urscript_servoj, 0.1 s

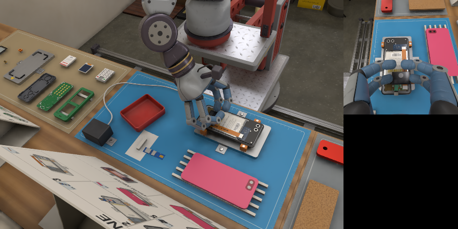R joints -13 20 128 60 41 -37, 718 239 858, 0 58 -82, 100 0 0, 7, tips 18 -15 126, 18 8 124, -18 25 130, -18 -25 131. Torso joints 294. Camera 1123 428 1404, -50 -42 -76, -52 84 -12
servoj([-0.2291, 0.3473, 2.2337, 1.0425, 0.7077, -0.6416])
rq_move(240)
set_thumb([0.018, -0.015, 0.126])
set_index([0.018, 0.008, 0.124])
set_middle([-0.018, 0.025, 0.130])
set_ring([-0.018, -0.025, 0.131])
set_torso([0.294])

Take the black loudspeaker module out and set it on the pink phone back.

servoj([-0.2712, 0.4170, 2.1079, 1.0099, 0.7168, -0.5515])
set_middle([-0.018, 0.007, 0.122])
set_ring([-0.018, -0.006, 0.121])
